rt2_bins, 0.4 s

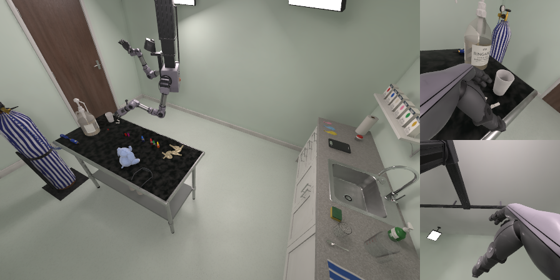R 485 -127 1613, -10 99 2, 26 1 97, 96, tips 15 -12 123, 26 105 124, 5 106 125, -16 106 122, -40 102 103. L 574 278 1026, 45 -56 -70, -75 -66 4, 88, tips 15 5 124, 25 -98 126, 5 -98 126, -15 -98 122, -38 -96 106. Base. Camera -309 1958 2150, -8 -74 -67, -100 4 6

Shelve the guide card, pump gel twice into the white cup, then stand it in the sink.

0 128 128 128 128 128 128 0 128 128 128 128 128 128 128 128 128 128 128 128 128 128 128 193 140 135 127 119 127 21 128 128 128 128 128 128 128 128 128 128 128 128 128 128 128 128 128 128
